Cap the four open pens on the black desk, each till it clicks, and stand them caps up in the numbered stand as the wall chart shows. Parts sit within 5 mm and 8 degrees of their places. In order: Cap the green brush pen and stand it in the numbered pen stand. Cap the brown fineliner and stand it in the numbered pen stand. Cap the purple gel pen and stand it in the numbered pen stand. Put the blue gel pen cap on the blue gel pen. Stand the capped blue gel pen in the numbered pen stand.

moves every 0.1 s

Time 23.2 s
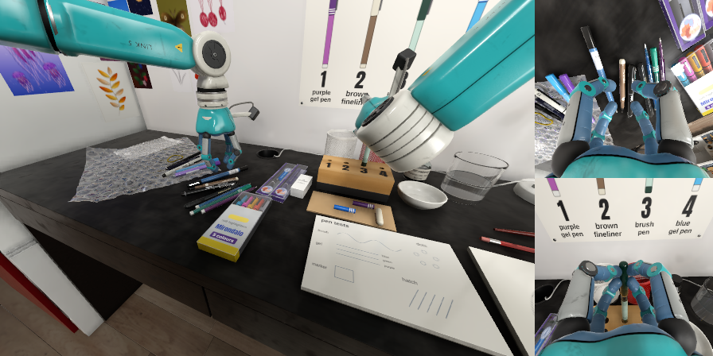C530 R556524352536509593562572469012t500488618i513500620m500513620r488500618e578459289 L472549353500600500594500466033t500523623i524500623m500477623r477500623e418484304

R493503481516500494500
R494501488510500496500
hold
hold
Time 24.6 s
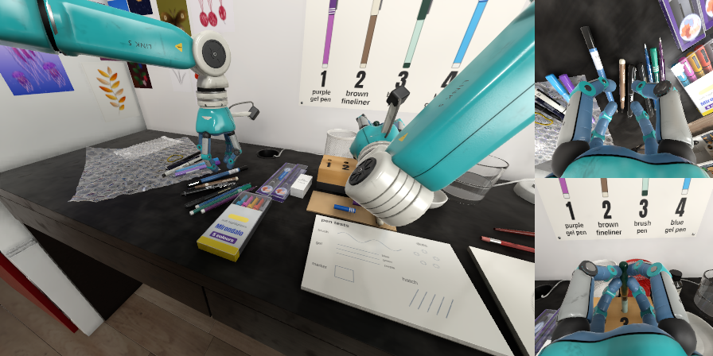C530 R554531348536495593566572478012t500488618i513500620m500513620r488500618e573471290 L472549353500600500594500466033t500523623i524500623m500477623r477500623e418484304

Rt500499500i499500500m500499500r501500500
Rt500499500i501500500m500501500r499500500 Li495500500r504500500
R500499499 Lt500496498i493500497m500507497r506500498
Lt500488494i482500491m500517491r517500492
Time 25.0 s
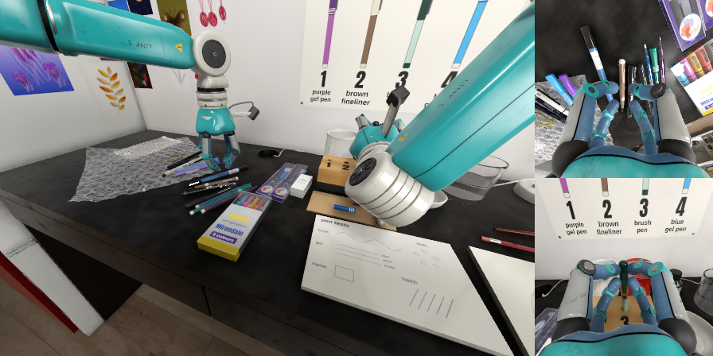C530 R554531348536496593566572478017t500485619i515500621m500515621r486500619e573471290 L472549353500600500594500466023t500518623i518500623m500482623r481500623e418484305

Lt500500501i499500500m500500501r501500500
Lt500503502i504500502r497500502
Rt500502499
Lm500496502
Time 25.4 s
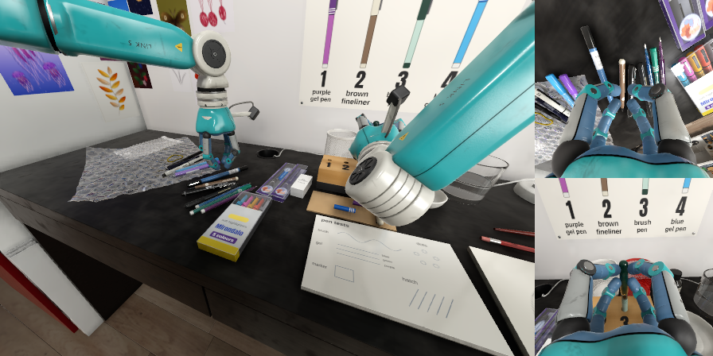C530 R554531348536496593566572477017t500485619i515500621m500516621r486500619e573471290 L472549353500600500594500466020t500517623i516500622m500484623r484500622e418484305

Ri498500499r501500500 Lm500498500
R498498494t500503499m500498499
R495497485r502500500
R491497478500500505500t500503498
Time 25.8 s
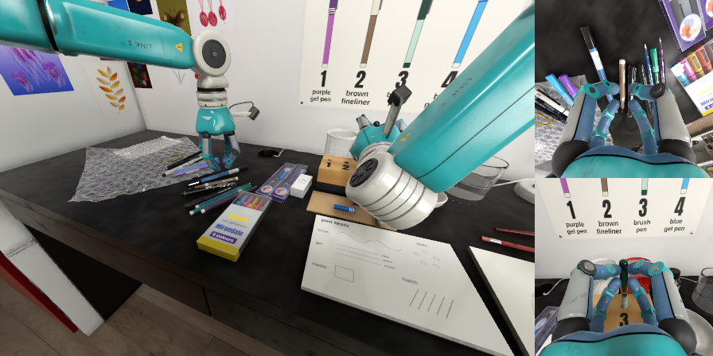C530 R553531345536497593566572477015t500487618i514500620m500515620r486500619e573471290 L472549353500600500594500466023t500518623i518500623m500482623r482500623e418484304

R490497475499500513500t500499501i503500501m500503501r499500501
R493499478498501523500t500494504i506500502m500506502r494500503
R496500483497503534500t500492504i507500502m500507502r492500503
R498501487496505541500t500493504i506500502m500506502r493500503
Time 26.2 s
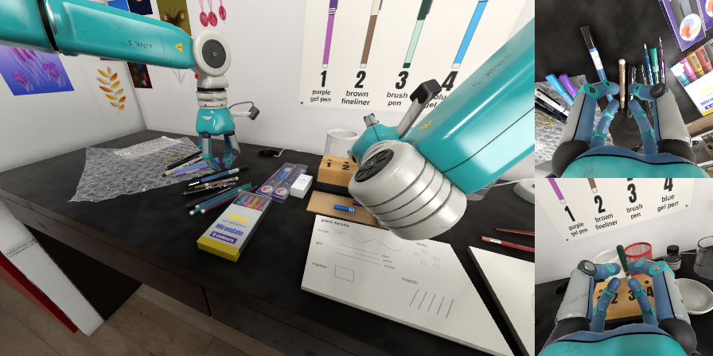C530 R550531336536512592538588474022t500483621i518500622m500519622r483500621e579471290 L472549353500600500594500466023t500518623i518500623m500482623r482500623e418484304

R499502489496507542500t500495502
R500504490496510541500r497500501e533508491
R501505490496513541500e530510490
R501506491495516540500
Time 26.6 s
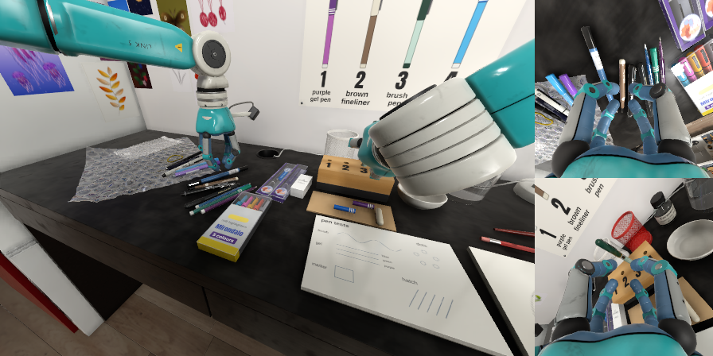C530 R550534332533540585476591467031t500478623i522500623m500522623r478500623e594474286 L472549353500600500594500466023t500518623i518500623m500482623r482500623e418484304

R502506491494519539500i501500500
R502506492494521537500
R502507492493523535500
R502507492492525534500
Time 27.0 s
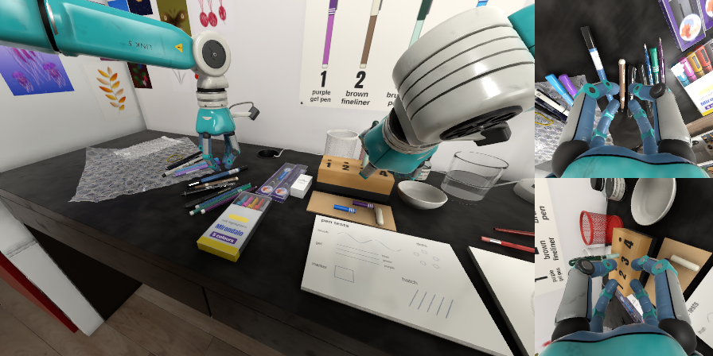C530 R550538328528566570423559476031t500478623i522500623m500522623r478500623e604482281 L472549353500600500594500466023t500518623i518500623m500482623r482500623e418484304

R502507492492527532500
R502507492491529530500e509516491
R503507493490531528500e507514492
R502507493489533526500
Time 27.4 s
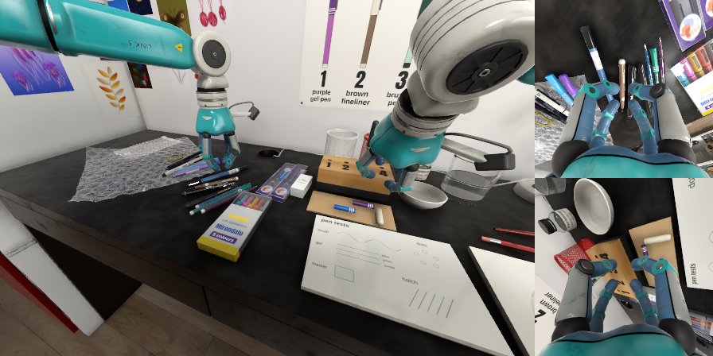C530 R551542324520585549402517510031t500478623i522500623m500522623r478500623e609489276 L472549353500600500594500466023t500518623i518500623m500482623r482500623e418484304

R502508492488534523500
R502508492487535521500
R502508493487537518500
R502507493486536515500
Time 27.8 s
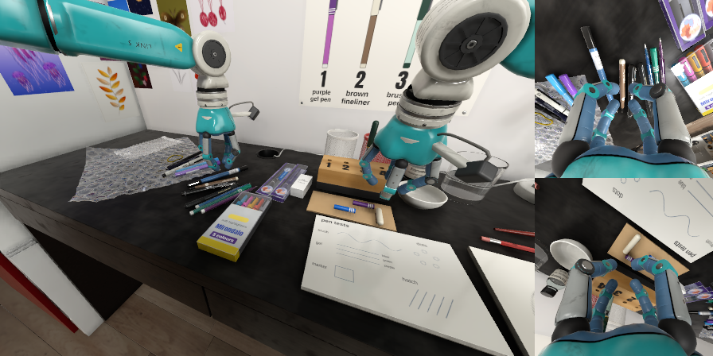C530 R552545321511596526415495552031t500478623i522500623m500522623r478500623e610496274 L472549353500600500594500466023t500518623i518500623m500482623r482500623e418484304

R502507493486534513500
R501506493487529509500
R501505494490521505500
R500502496494512503500
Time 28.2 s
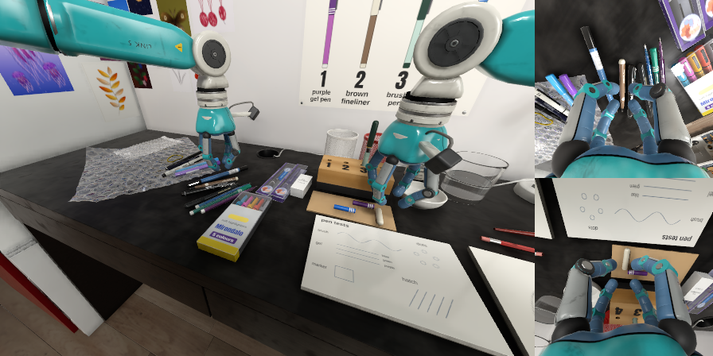C530 R552549318502600503449498586031t500478623i522500623m500522623r478500623e608501273 L472549353500600500594500466023t500518623i518500623m500482623r482500623e418484304

R500500498498505501500
R500499499
hold
hold
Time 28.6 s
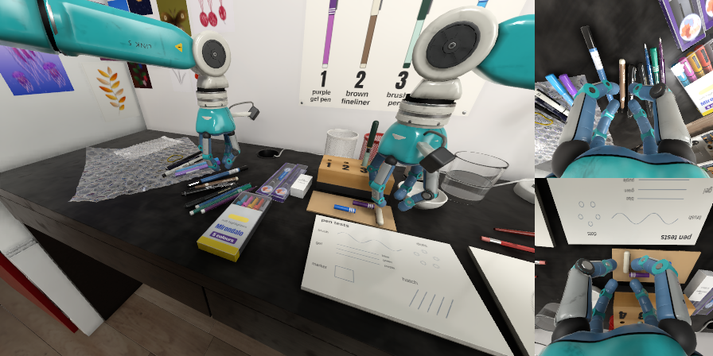C530 R552550318500600500456501590031t500478623i522500623m500522623r478500623e608502272 L472549353500600500594500466023t500518623i518500623m500482623r482500623e418484304

R500502500500501500500 L498507500507501503500
R500505501 L497515501514501506500
R499509502500502500500 L496518501514500506500
R499511502501503500500 L497515500512500505500
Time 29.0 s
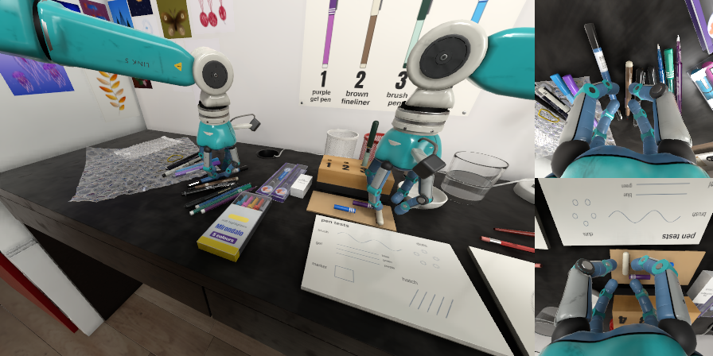C530 R552553318500600499458501591031t500478623i522500623m500522623r478500623e607503272 L470555354493598517593513467023t500518623i518500623m500482623r482500623e416486304

R499511502 L499512498
R499509502500502500500 L501509496
R499506501 L503504493
R499505500 L503499492499500500500
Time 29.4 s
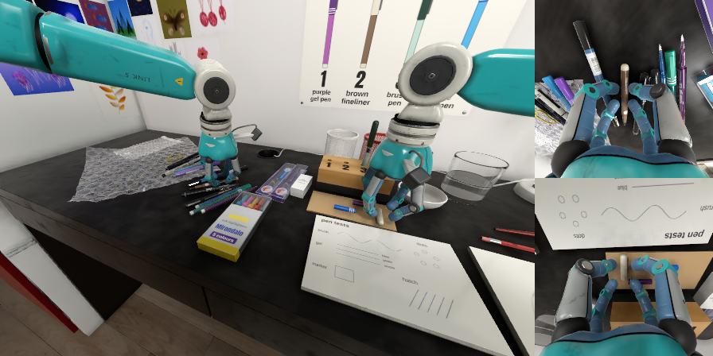C530 R551557319500600499460501592031t500478623i522500623m500522623r478500623e606505272 L471559352491598520593515467023t500518623i518500623m500482623r482500623e416487304

R500504499 L502492495496500498500
R500504499 L500489499492500496500
R500503500 L498493504488500495500
R500503500 L497500506486500494500
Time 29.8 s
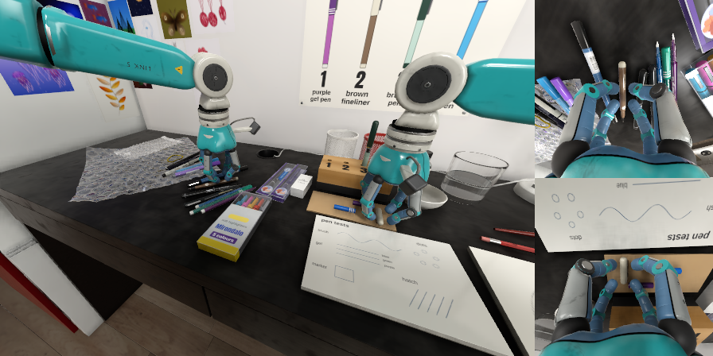C530 R551559319500600500460501592031t500478623i522500623m500522623r478500623e606506272 L471556352496599509594507466023t500518623i518500623m500482623r482500623e417487304

R500504499 L498505504490500495500
R499504499 L499507501
R499503499 L500508500
R500504499 L500508500500500500500
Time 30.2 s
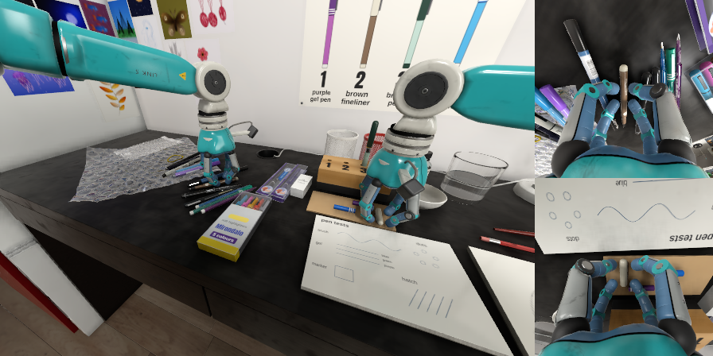C530 R551560320500600500460500592031t500478623i522500623m500522623r478500623e605507272 L470560353500600500594500465023t500518623i518500623m500482623r482500623e419490304

Ri500500501
Rt500499501m500501501 L500501499
hold
Ri501500501r499500501
Rt500503501i497500501m500497501r503500501 Lt500496500i497500500m500504500r504500500
Rt500505500i496500500m500496500r504500500 Lt500495500i496500500
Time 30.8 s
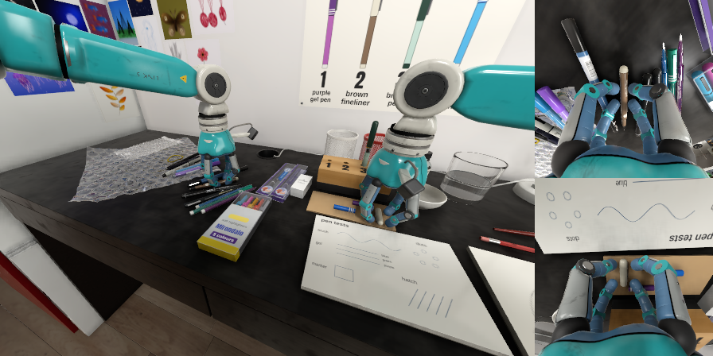C530 R551560320500600500460500592030t500478623i522500623m500522623r478500623e606507272 L471561353500600500594500465022t500518623i518500623m500482623r482500623e420490304

R500503499i495500500m500495500r505500500 Lm500505500r505500500
Rt500507499i494500499m500494499r506500499 Lt500495500i495500500m500505500r505500500
R500503499i494500500m500494500r505500500 Lt500501500i501500500m500499500r503500500
Rt500507499i495500500m500494500r505500500 L500502500t500487492i482500489m500518489r518500489
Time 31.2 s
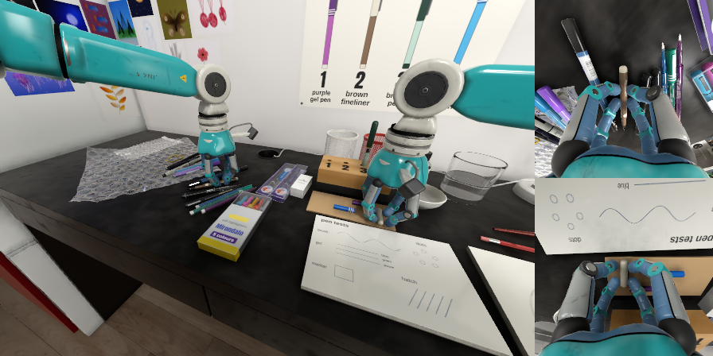C530 R552560319501600499460501592022t500481624i516500623m500516623r484500623e605507272 L471560353500600500594500465016t500514624i515500623m500485623r486500624e420490304

Rt500507499i495500500m500495500r505500500 Lt500476482i466500473m500533473r533500473
Rt500507499i494500500m500499500r505500500 Lt500469473i459500459m500541459r540500458
R499503501t500508499i494500500r500500499 Lt500472477i463500464m500537464r537500463
Rt500503499i498500499m500497499r503500499 Lt500474479i462500462m500538462r537500462
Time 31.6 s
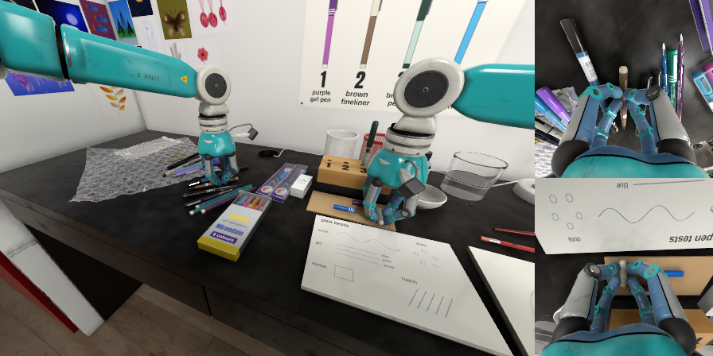C530 R551560319500600499460501592017t500485624i513500624m500515624r485500624e606507272 L471561353500600500594500465007t500509620i512500621m500489621r490500621e420490304

Rt500514492i480500487m500478487r522500487
Rt500526481i465500470m500463470r537500471
Rt500533472i459500456m500458457r542500456
R500500500t500530474i460500458r540500459 L499499499
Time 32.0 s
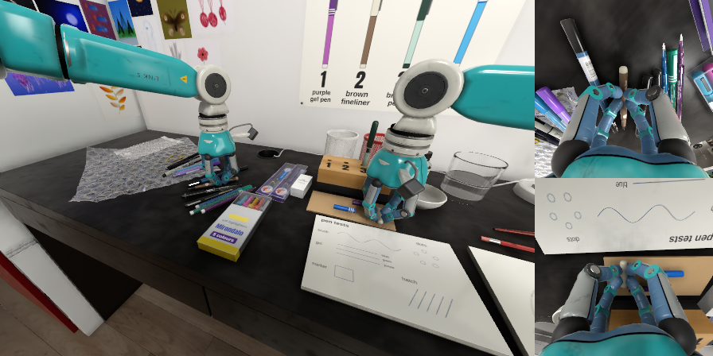C530 R551560320500600500460500592009t500490621i512500622m500512622r490500621e605507272 L471561353500600500594500465007t500509620i512500621m500489621r490500621e420490304

R500492500t500528477i459500457r538500462 L499490499500499500500
R500483499502498500500t500527479i460500459m500460459 L500480500500496500500
R500474498509488501500t500526480i460500458 L501472500500482500500
R500472498517477502500 L500471498499467501500
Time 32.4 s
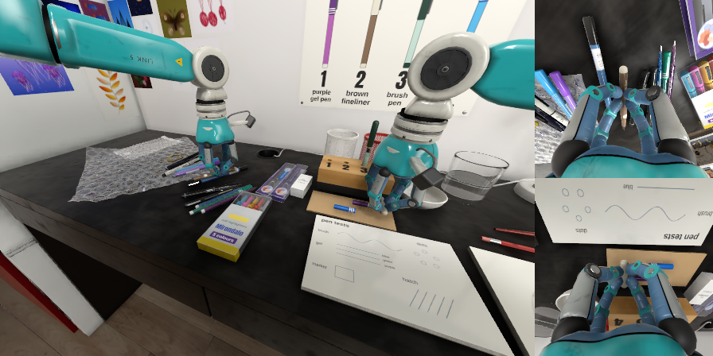C530 R551553319499600508449492586008t500491620i512500623m500512622r490500621e608504271 L471553353500600500599500483007t500509620i512500621m500489621r490500621e418487304

R498474499522470500500e525486489 L501472496498459501500
R496477500524468497500 L503475493498456501500t500475480
R492479502526468495500t500525481i459501457m500459458r538501463 L504477489499455501500
R488481504526469493500 L506480486499455501500
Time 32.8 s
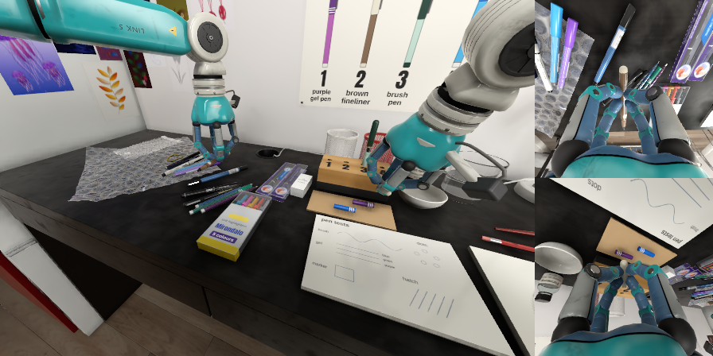C530 R549544321492592538420472552008t500491620i512500623m500512622r490500621e617499267 L472544350500600498592500538007t500509620i512500621m500489621r490500621e416482304

R485484505527470489500 L507483483499455501500
R483487507528472487500i459501456r538501463 L508485481498455502500
R482489507528474485500i459501456m501459457r538501463 L508487480498455502500
R483490508528476482500i459501456r538502463 L509487480498454502500
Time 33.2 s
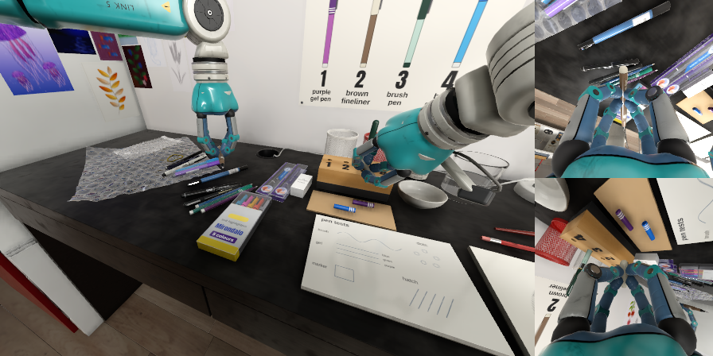C530 R541538325484570570402481497008t500491620i512500623m500512623r490500621e619498266 L476537342501600496542503591007t500509620i512500621m500489621r490500621e414480304

R482490508529478480500t500524482i459502456m501459457r538502463 L508487480498454502500
R481490508530481479500i459502456m501459457r538502463 L508487480498455503500
R481491508530484477500i459502455m501459456r538502463 L508488480498455503500
R482491508531486475500i459502455m501459456r538502463 L509487480498455503500
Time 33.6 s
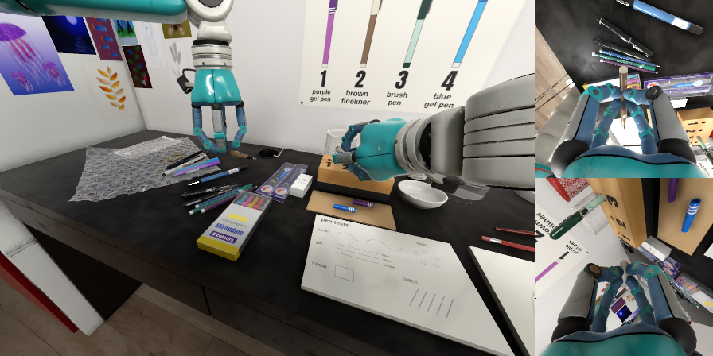C530 R533534329480540589407521470008t500490620i512500623m500512623r490500621e615501268 L479532333501600494476507597007t500509620i511500621m500489621r490500621e413478304

R482490508531488474500i459502455m501459456r538502463e483506510 L508487480498455503500t500476481i462499461r537499462
R481491507530491474500i459502455m501459456r538502463e480505512 L509487480498455504500
R479492505528495476500t500524483i459502455m501459456r538502464e476508512 L513489484498458504500
R478495501524497480500i459502454m501459455r538502463e474510511 L517491489498464503500
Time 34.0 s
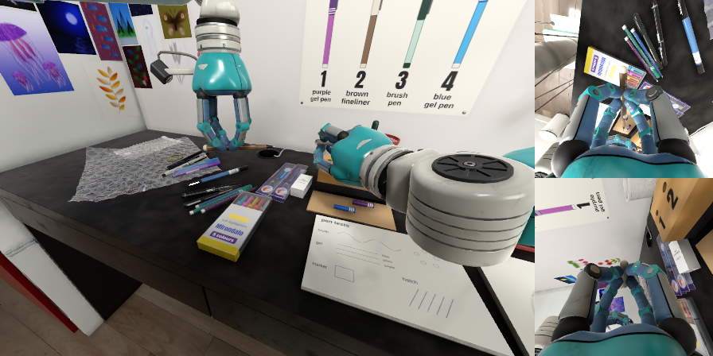C530 R525531332477507597426564478008t500490620i512500623m500512623r490500621e607504272 L484528326501600492423507564007t500509620i511500621m500489621r490500621e415476305

R479497498515499488500i459502454m501459455r538503463 L519495496499477502500
R482497496i459502454m501459455r538503463 L519497501
R490498497501500499500i459502454m501459455r538503464 L512499502500498500500
Ri459502454m501459455r538503464 L504499500
